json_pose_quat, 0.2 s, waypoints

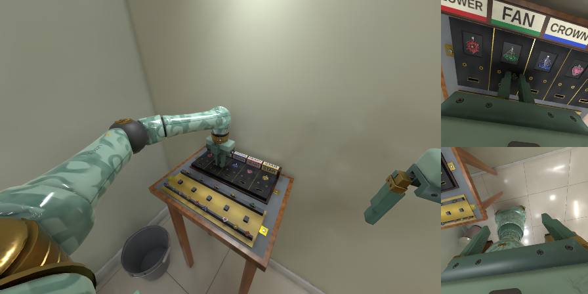R 418 -145 214, 0 0 -100, 0 -100 0, 110. L 592 316 19, 0 0 -100, -1 -100 0, 16. Base. Head 32 34. Camera 172 48 435, 70 45 -55, 54 -84 0
{"right": {"position": [0.418, -0.145, 0.214], "rotation": [0.000, 1.000, 0.000, -0.001], "gripper": 0.110}, "left": {"position": [0.592, 0.316, 0.019], "rotation": [0.001, -1.000, 0.003, -0.001], "gripper": 0.016}, "base": [0.000, 0.000, 0.000], "head": [0.565, 0.585]}

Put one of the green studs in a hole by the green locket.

{"left": {"position": [0.593, 0.316, 0.012], "rotation": [0.001, -1.000, 0.005, -0.002], "gripper": 0.010}}
